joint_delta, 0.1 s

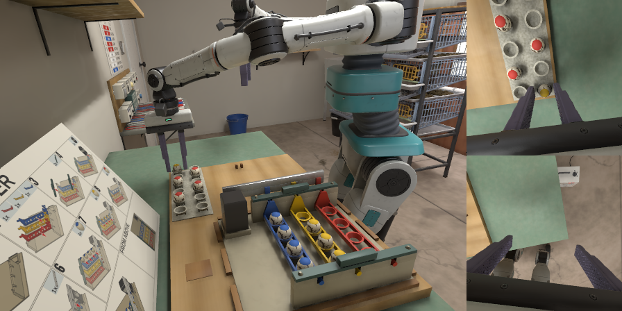R joints 95 28 -79 101 -83 102 -106, 430 -95 247, 0 0 -100, 0 -100 0, 128. L joints 86 24 -106 45 -80 75 -50, 620 266 53, 0 0 -100, 94 35 0, 39. Torso joints 385. Base. Camera 323 987 396, 15 -91 -39, -99 -13 -7

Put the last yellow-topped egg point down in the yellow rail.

L500500500500500500500483 B500500500
